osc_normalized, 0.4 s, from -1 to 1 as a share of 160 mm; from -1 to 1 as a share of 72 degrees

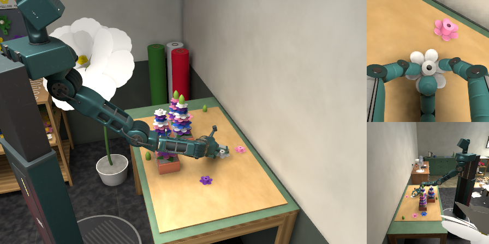R 609 -362 771, 69 -22 -69, -45 -88 -18, 32, tips 0 -22 144, 25 15 152, 19 -11 99. Base. Camera -376 -1027 1731, 61 57 -55, 68 -74 -1

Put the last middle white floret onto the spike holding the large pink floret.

[0.000, 0.000, 0.000, 0.000, 0.000, 0.000, 0.65, 0.000, 0.006, 0.000, -0.028, -0.016, 0.009, 0.000, 0.000, 0.000, 0.000, 0.000, 0.000]
